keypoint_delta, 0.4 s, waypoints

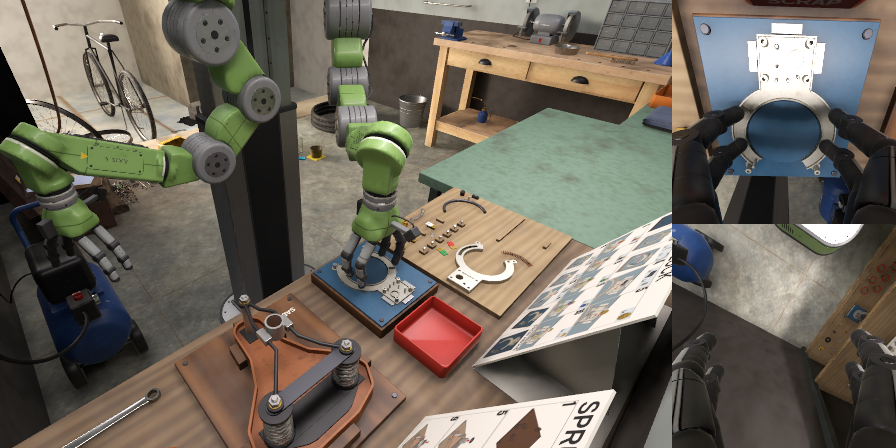R -502 520 584, 0 100 0, 96 0 -28, 126, tips 18 -74 147, 18 74 147, -18 74 147, -18 -74 147. L 81 506 570, 0 100 0, -74 0 -68, 82, tips 18 51 147, 18 -47 147, -18 -47 147, -18 47 147. Base. Camera 1365, 1 58 82, 100 -1 0

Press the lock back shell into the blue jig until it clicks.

L493509507497500497503500503t500499500i500496500m500496500r500504500 B500500500
